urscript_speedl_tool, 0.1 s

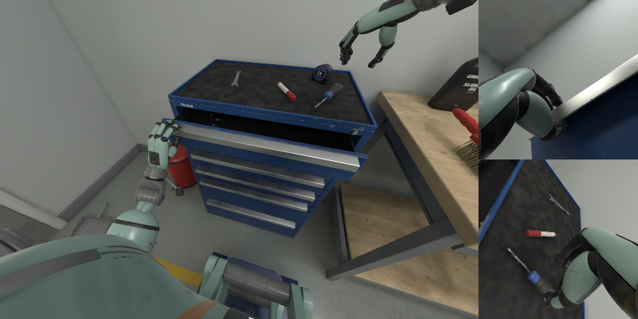R 322 133 488, 25 92 31, -79 1 61, 48, tips 15 16 124, 20 79 125, 3 78 125, -12 79 121. L -201 315 428, 29 -5 96, 0 100 5, 10, tips 15 -36 123, 22 -60 124, 4 -61 123, -13 -61 121. Camera 397, 0 73 68, 100 0 0

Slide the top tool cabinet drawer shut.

speedl(in_tool([-0.001, -0.002, -0.003, 0.00, 0.00, 0.00]), a=5) # right
rq_move(127) # right
set_thumb([0.000, 0.000, 0.000]) # right
set_index([0.000, 0.000, 0.000]) # right
set_middle([0.000, 0.000, 0.000]) # right
set_ring([0.000, 0.000, 0.000]) # right
speedl(in_tool([-0.001, 0.004, 0.171, 0.00, 0.00, 0.00]), a=5) # left
rq_move(255) # left
set_thumb([0.000, 0.000, 0.000]) # left
set_index([0.000, 0.000, 0.000]) # left
set_middle([0.000, 0.000, 0.000]) # left
set_ring([0.000, 0.000, 0.000]) # left
